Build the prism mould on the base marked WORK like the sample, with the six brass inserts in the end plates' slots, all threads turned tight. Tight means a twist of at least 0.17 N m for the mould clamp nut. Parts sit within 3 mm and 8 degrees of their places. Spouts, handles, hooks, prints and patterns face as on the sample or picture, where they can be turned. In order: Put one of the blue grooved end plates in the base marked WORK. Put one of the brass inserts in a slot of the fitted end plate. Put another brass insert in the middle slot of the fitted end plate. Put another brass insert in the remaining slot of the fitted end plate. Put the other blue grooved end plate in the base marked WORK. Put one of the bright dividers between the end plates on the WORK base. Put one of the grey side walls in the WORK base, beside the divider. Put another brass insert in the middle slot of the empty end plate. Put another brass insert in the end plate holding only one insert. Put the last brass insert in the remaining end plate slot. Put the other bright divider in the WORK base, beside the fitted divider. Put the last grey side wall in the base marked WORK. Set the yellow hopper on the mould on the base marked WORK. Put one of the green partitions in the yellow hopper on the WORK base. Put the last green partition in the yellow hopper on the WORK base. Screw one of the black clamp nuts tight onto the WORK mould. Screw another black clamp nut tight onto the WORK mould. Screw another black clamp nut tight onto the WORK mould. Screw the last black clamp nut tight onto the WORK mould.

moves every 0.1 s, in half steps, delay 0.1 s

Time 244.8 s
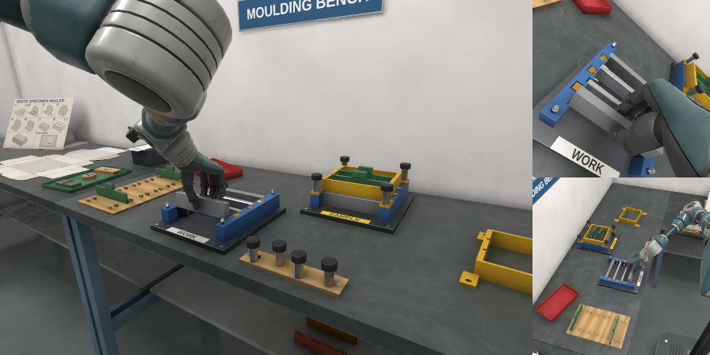C518 R461567421498600502549499587009t516534624i522558625m505558625r488557621l472558609e478491326

R499498503503500497500
R497500499507500496500t502538479l501498499
hold
hold
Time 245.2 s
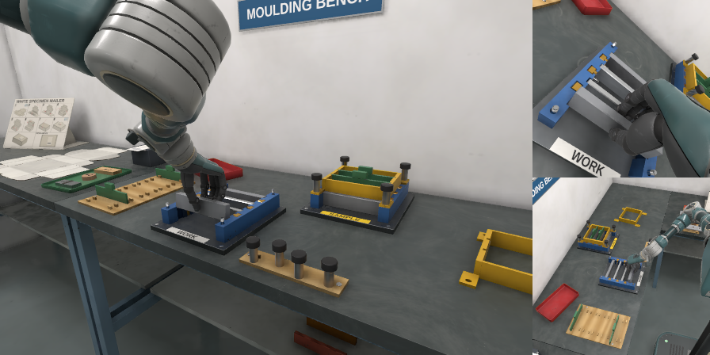C518 R461568421499600504549497587009t516534624i522558625m505557625r488557621l472557609e478492325

hold
R497506499506500494500
R497514497512500490500
R496522495512500490500e493510492
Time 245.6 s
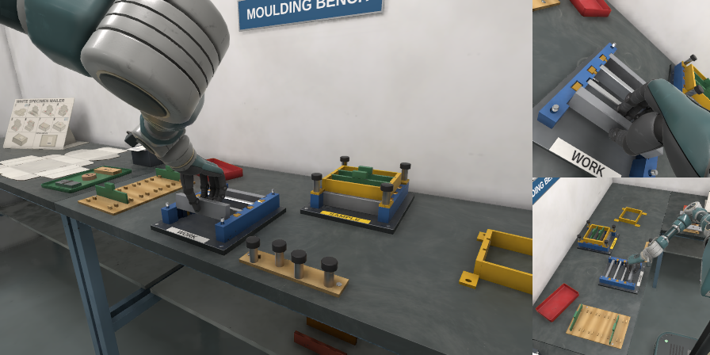C518 R461569421501600506549494587009t516534624i522558625m505557625r488557621l473557609e477492324

R497526497510500493500e492512496
R496524499507500496500e493514498
R496514499505500496500e495510497
R497506499m500492496r500498500l502499500
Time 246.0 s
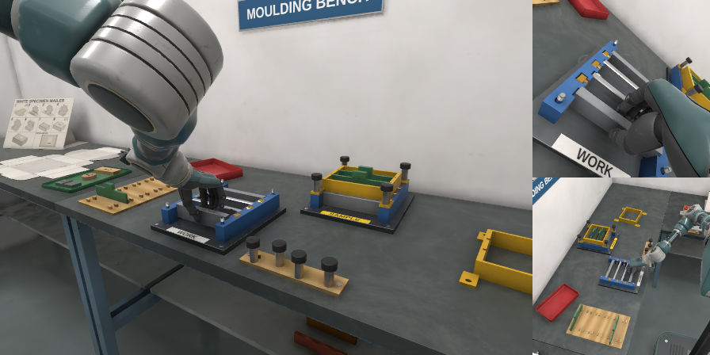C518 R461575421506599513548486586009t516534624i522558625m505557625r488557621l473557609e476495323

R499504498
hold
hold
R498504501t501530487i498482492m500494497l500499500
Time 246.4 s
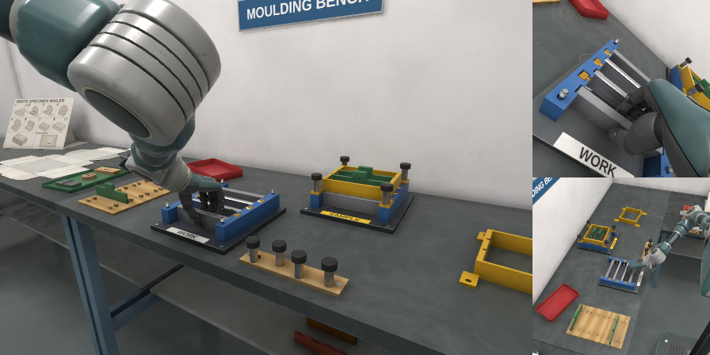C518 R461576421507599514548484586009t516534624i522558625m505557625r488557622l474558609e475496323

Rt500511497i499494498m500498499r500499500
Rt500499500i500501500m500501500r500501500l500501500
Ri501501500m500501500r500502500l500502500
Rt500499499i501502500m500502500r500503500
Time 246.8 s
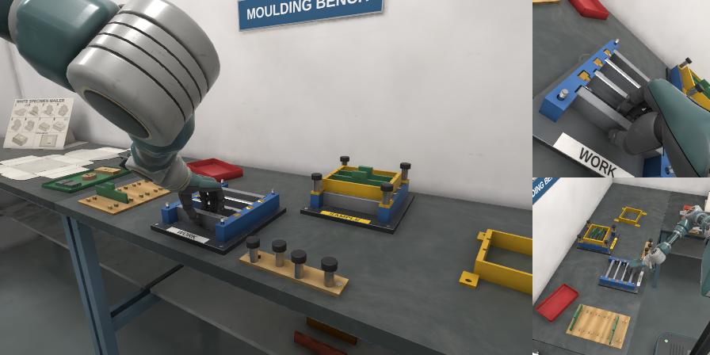C518 R461576421507599515548484586012t516531624i521559625m505558625r488558622l473558609e475496324

R497500499t500499499i501503500m500503500r500503500l501503500
R497486499t500496500i500506500m500506500r500507500l500507500
R497468499t499494500i500507500m500507500r500508500l500508500
R497450497i499505500l499508500
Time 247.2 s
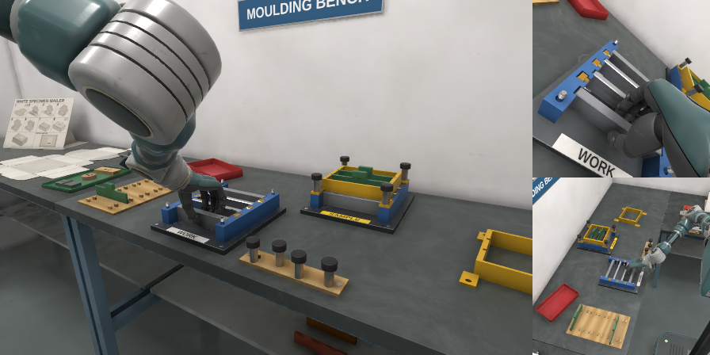C518 R461574421507599514548484586020t516529624i522564625m505563625r488563622l473563609e475496323

R501440496500498500500t499498500
R512440486500494500500
R525446473500488500500
R538456461500482500500
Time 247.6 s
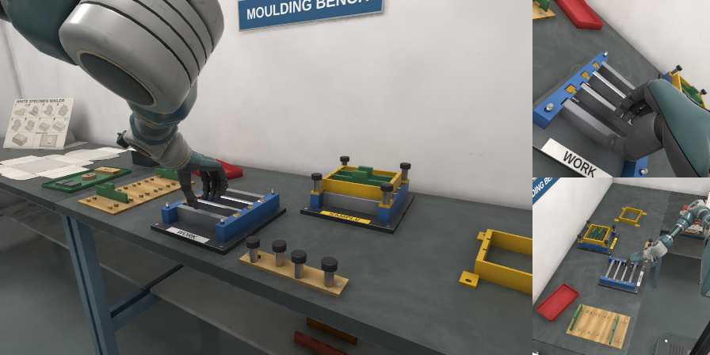C518 R464561418506599515544484588027t515525624i521567625m505567625r488568622l472570609e477485318

R543468455500480500500
R537478463500484500500m499501501
R524486476500488500500
R509494489
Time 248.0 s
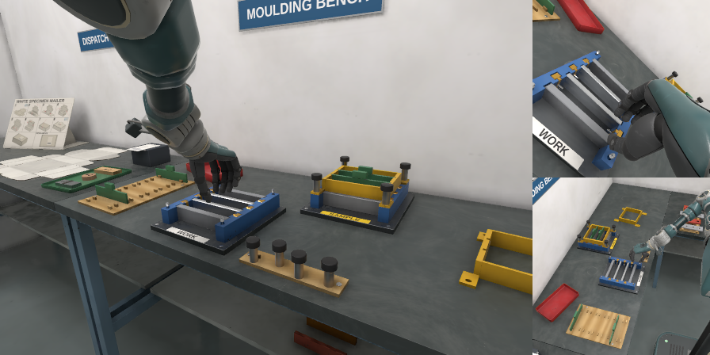C518 R472557411505599515534484593027t515525624i521567625m504567625r488568622l472570609e477475310

R501498497500498500500
hold
hold
hold
B500496502
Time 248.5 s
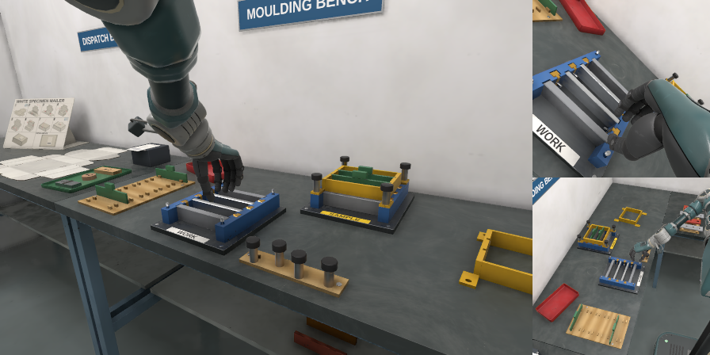C518 R473556410504599515533484593027t515525624i521567625m504568626r488568622l472570609e476473309

B501491506
B501484510
B501477514
B502471517
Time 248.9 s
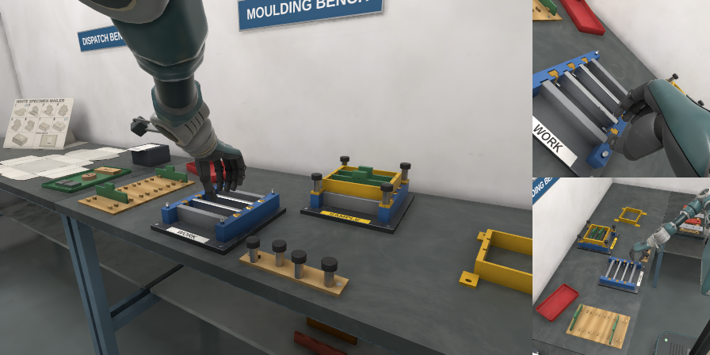C518 R474556410504599515531484594027t515525624i521567625m504568626r488568622l472570609e480473309

B503466521
B503462524
B503458527
B504455528
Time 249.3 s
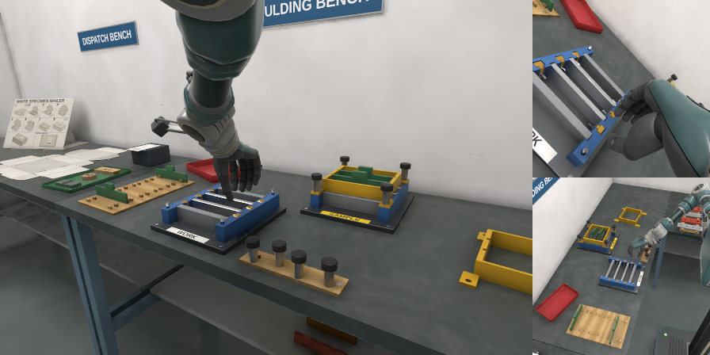C518 R483556410503599515526484595027t515525624i521567625m504568626r488568622l472570609e495473310

B504452529
B504450530
B504450531
B504451531
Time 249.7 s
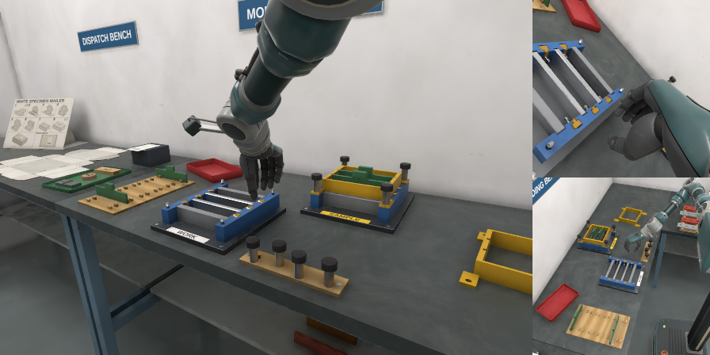C518 R496556412502599516518484597027t515525624i521567625m504568626r488568622l472570609e516473312

R496498499 B504452530
B504454529
B504457527
B503460524
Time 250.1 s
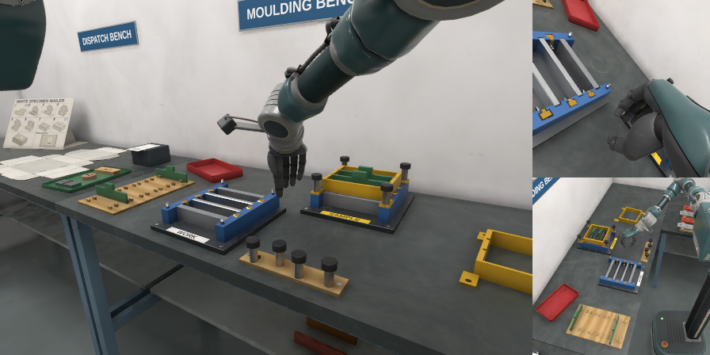C518 R509556414500599516509484598027t515525624i521567625m504568626r488568622l472570609e538473317

B502465521
B502470518
B502476515
B501482511
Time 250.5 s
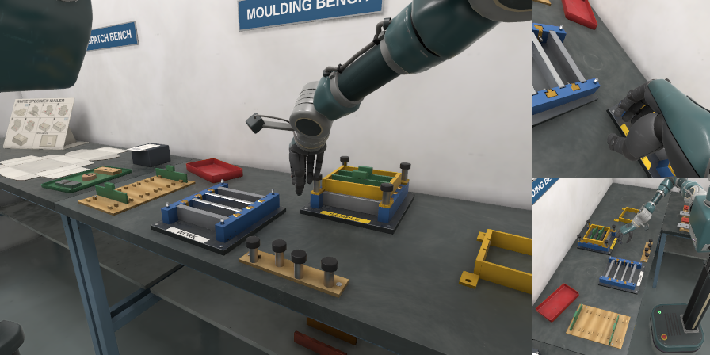C518 R519556417499599516502484599027t515525624i521567625m504568626r488568622l472570609e553473322

B501489507
B500495503
hold
hold
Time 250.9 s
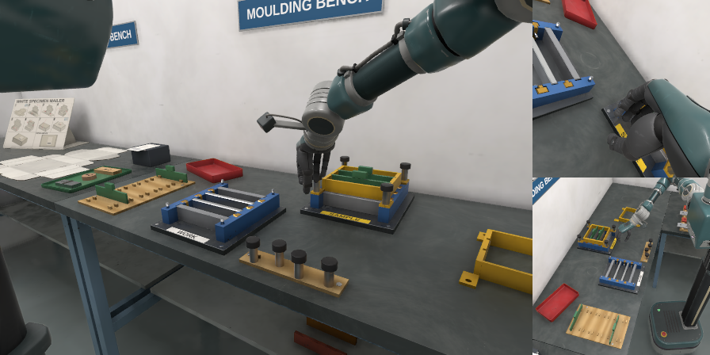C518 R522556418499599516500484599027t515525624i521567625m504568626r488568622l472570609e559473324

hold
hold
R517498493497500499500
R533498485494498500500
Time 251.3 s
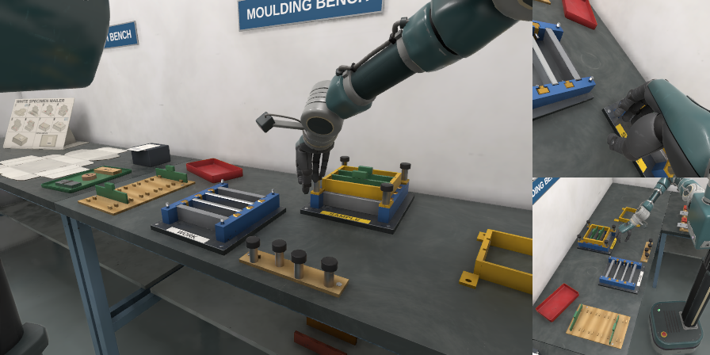C518 R521556418499599516500484599027t515525624i521567625m504568626r488568622l472570609e559473324

R557496474487494500500
R576496468483492499500
R582494466482488497500
R576494468484486497500
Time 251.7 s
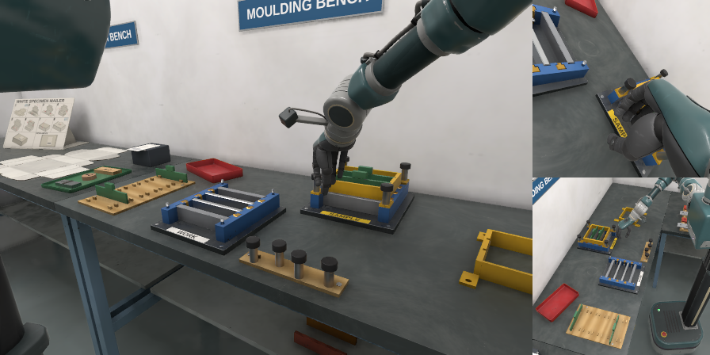C518 R533556413499600507497493600027t515525624i521567625m504568626r488568622l472570609e559466319

R572496469484486497500
R574498468482482497500
R577498465482478497500
R583498464482472495500
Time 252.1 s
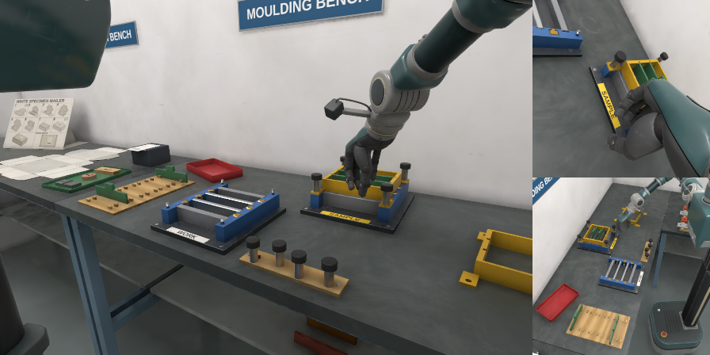C518 R550555405500600494486506599027t515525624i521567625m504568626r488568622l472570609e558461316

R591504461479466492500
R596512457479458492500
R598520457480454490500
R598526457481450487500
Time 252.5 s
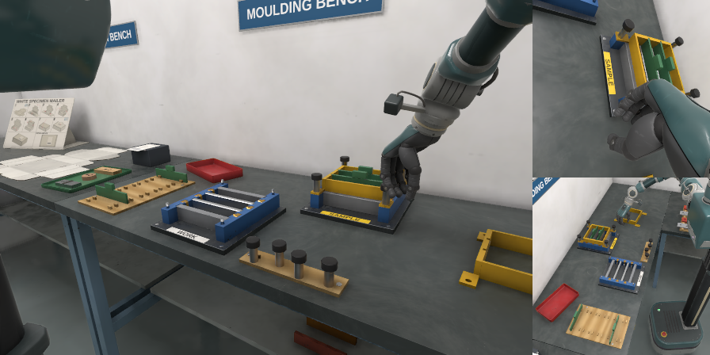C518 R570556397507598480464521591027t515525624i521567625m504568626r488568622l472570609e559463317

R597528455481444485500
R591530457483442484500
R582532460485446486500
R563534468489456487500
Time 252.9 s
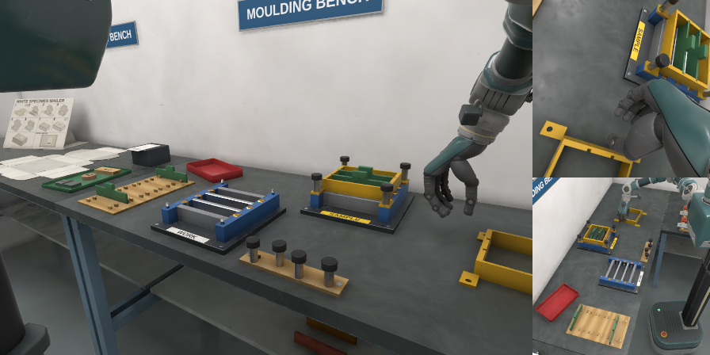C518 R591562387524593474435536567027t515525624i521567625m504568626r488568622l472570609e559471325

R538532480495472491500
R515524489498486494500
hold
hold
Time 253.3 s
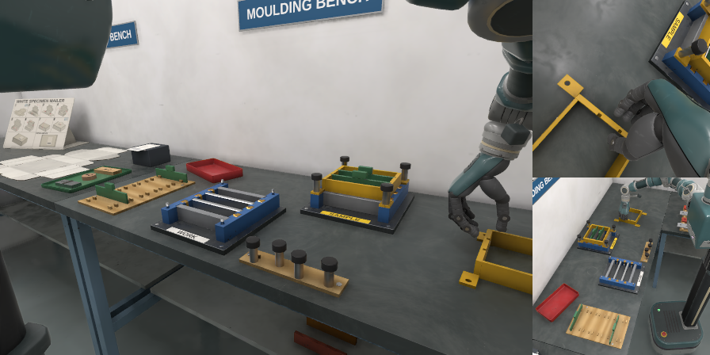C518 R601569383535591476424542549027t515525624i521567625m504568626r488568622l472570609e559477330

R497498499
hold
R496504499t500504501i500495500m500494500r500495500l500495500
R495512497498500501500
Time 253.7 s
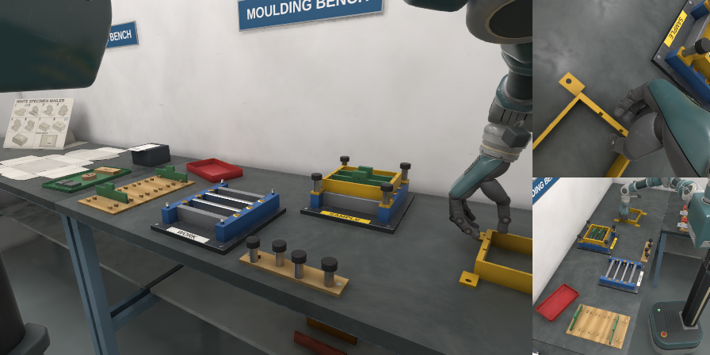C518 R602569382536590476424543549027t515526624i521567625m504568626r488568622l472570609e559477330

R494526495t500504500i500495500m500494499r500495500l500495500
R494536495t500505500i500495500m500494500r500495500l500495500e496522520
R495540497t500506500i500495500m500494500r500495500l500495500e498524526
R497530499i500494500m500495500r500495500l500495500
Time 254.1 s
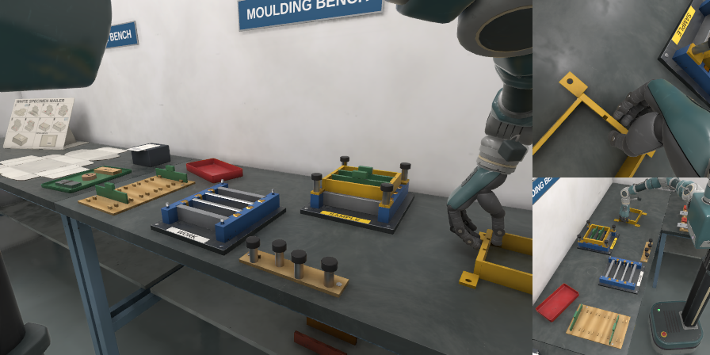C518 R601576382535590475424543548014t515531625i521561626m504559626r488561622l472563609e558480332

R497520499t500505500i500501500m500494500r500495500l500494500
Rt500503499i500499499m500499499r500494500l500494500
R497504497t501517494i499492497m501497498r500494500l500495500
Rt503532485i499483493m501494496
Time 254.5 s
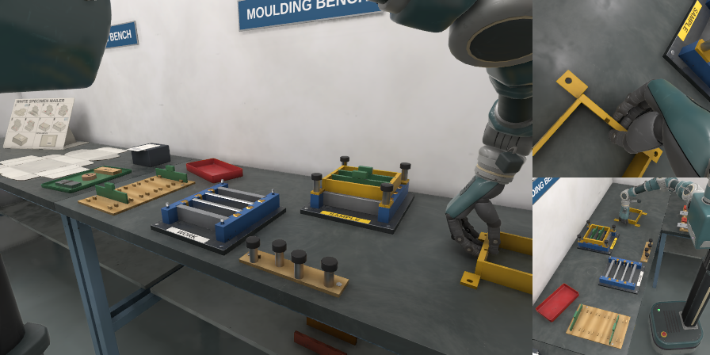C518 R601579382535590475424543548009t515533625i521558625m503555625r488554622l472555609e558482334

Rt505541477i499478490m501489495
Rt505540479r501494497
hold
Rt505538479r501494497
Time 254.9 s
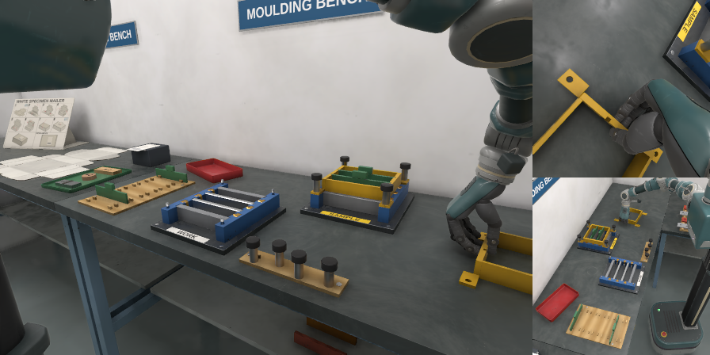C518 R601579382535591476423542549006t516536624i518557625m504556625r488552622l472554609e558482334

hold
hold
hold
hold
R497500497
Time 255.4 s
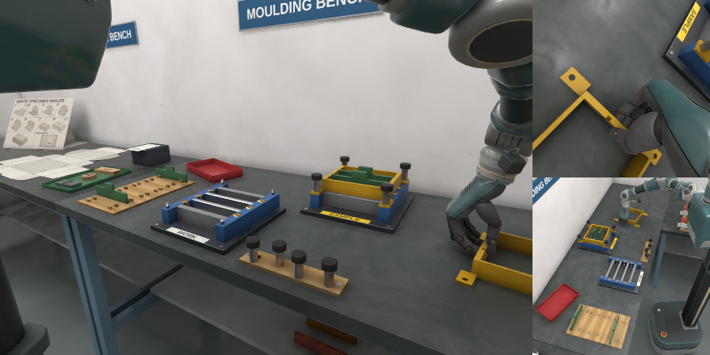C518 R601579382534591476423542549005t516536624i518557625m504556625r488551621l472553609e558482334

R497498497
R497494499
R497490499t503538479i502478490r500496498
R497482499
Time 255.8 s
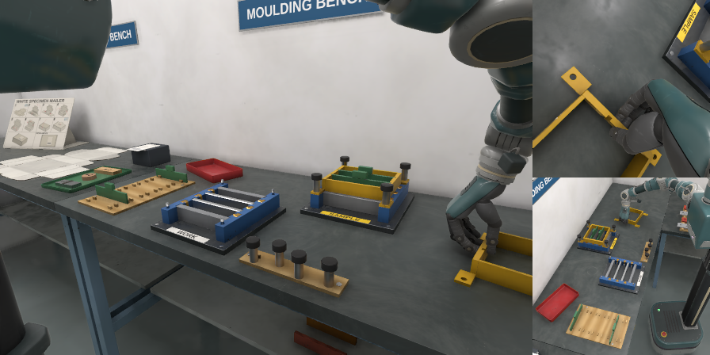C518 R601579382534591476423542548005t516536624i518557625m504556625r488550621l472553609e558482334

R496470499
R490458501
R477448507
R462436514t502537480m501488494r501497499
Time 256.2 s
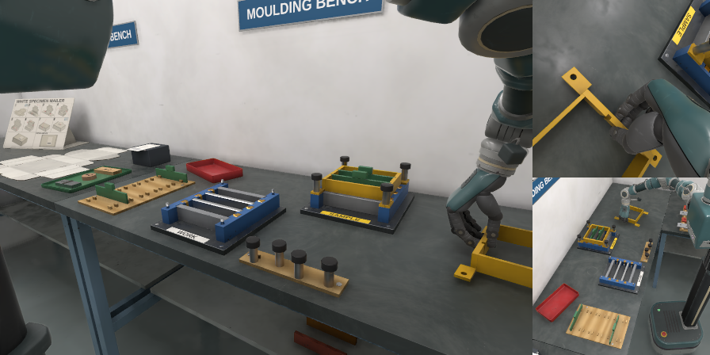C518 R600575382534591476423542549005t516537624i519558625m504556625r487550621l472553609e559479332

R446432521
R432432525497498499500
R424436530
R420440533
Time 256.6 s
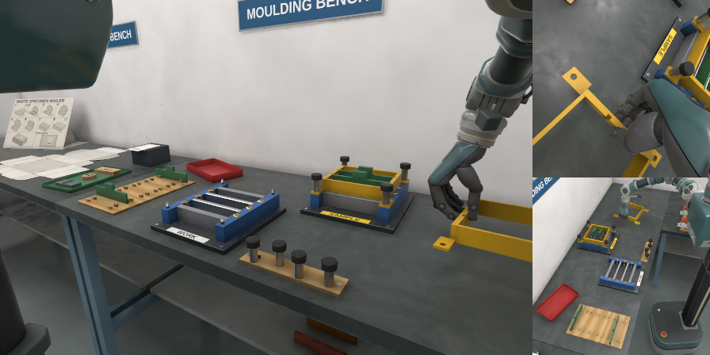C518 R590562387535591476423542548005t516537624i519558625m504556625r488550621l472553609e559471326

R420444533499498498500
R420444531
R418446532497498499500
R417452535
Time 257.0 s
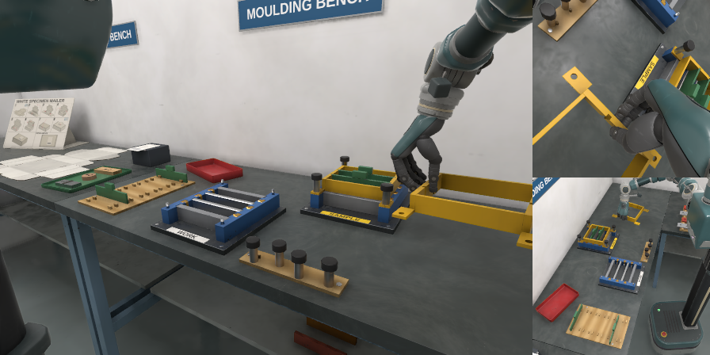C518 R574550394536591477423542547005t516537624i519558625m504556625r488550621l472553609e559467323

R413466536
R409478537500498500500t501536481r500498499
R405490538
R405494538499498498500
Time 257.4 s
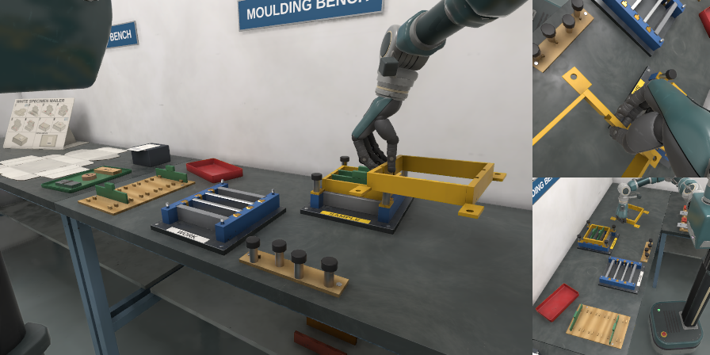C518 R557543402535591477422542547005t516537624i519558625m504556625r488550621l472553609e560469326

R405496538497498499500e498526549
R405496538497498499500
R405498538
R405498538499498496500
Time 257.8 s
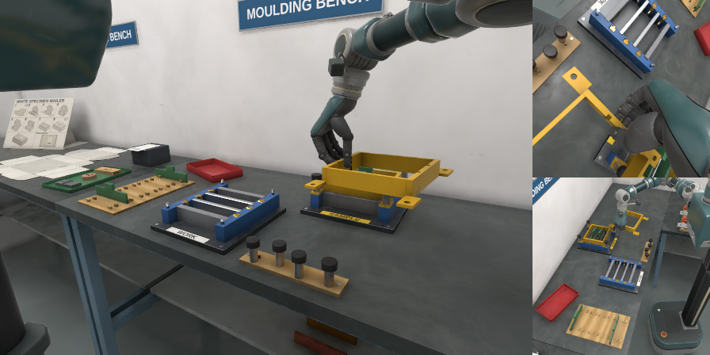C518 R535543412536591478421542545005t516537624i519558625m504556625r487550621l472553609e559477339

R405496538499496498500
R405496538
R407500538497498499500
R407502538
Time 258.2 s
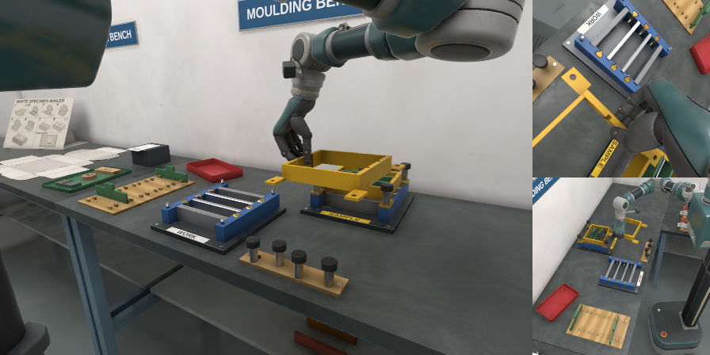C518 R518543419536591479421542544005t516537624i520558625m504556625r487550621l472553609e556483349

R407504538499498498500t500536481i500477489e469526575
R407506538
R406508536499498498500
R404510536
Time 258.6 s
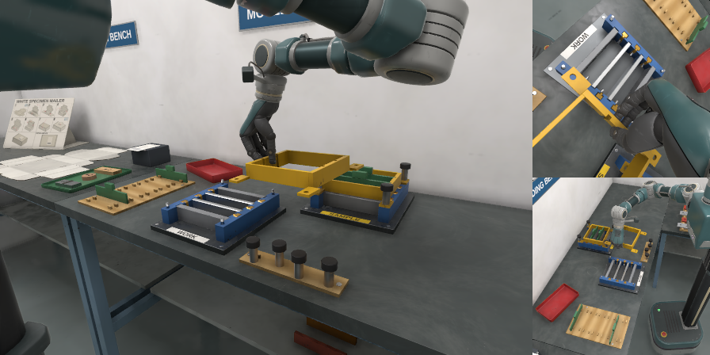C518 R499545428536591479420542543005t516536624i521558625m504556625r487551621l472553609e550489365

R407510538499498498500
R407512538499496498500
R407514538
R409516537
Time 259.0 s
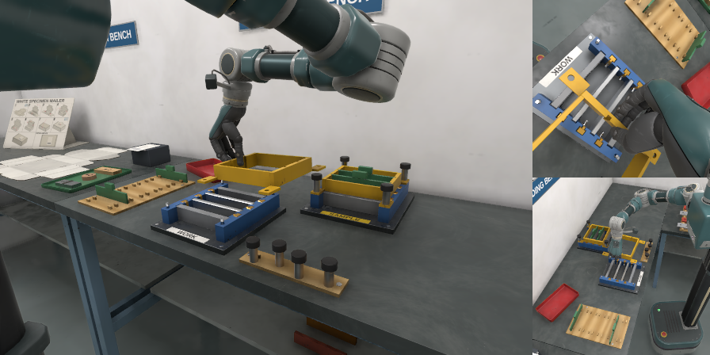C518 R480548436537591479420542542005t516536624i521557625m504556625r487551622l472553609e539495380

R413516536
R420518531499498498500t500536481r501496498e440510550
R432518525
R449516518499498498500
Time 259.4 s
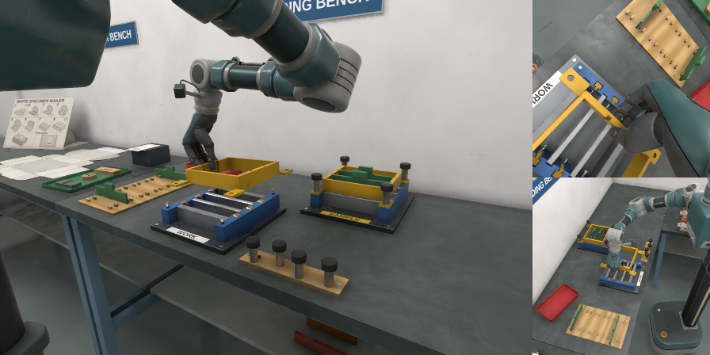C518 R462553444537591480419542541005t516536624i521557625m504556625r487551621l472553609e525499392

R469516510
R485514505
hold
hold
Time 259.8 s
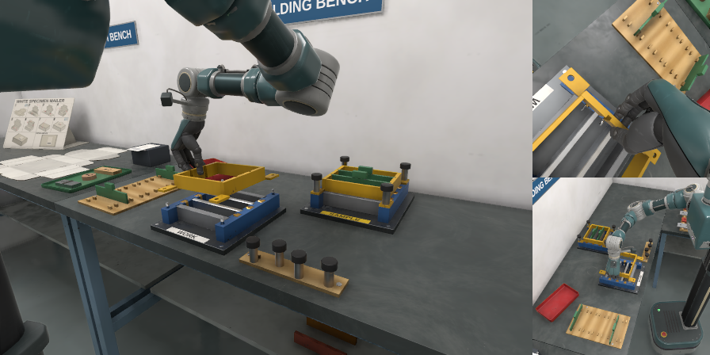C518 R455557448537591480419542540005t516536624i521557625m504556625r488551621l472553609e519501396

hold
R497502499
R497508499499498498500
R497516497501496497500
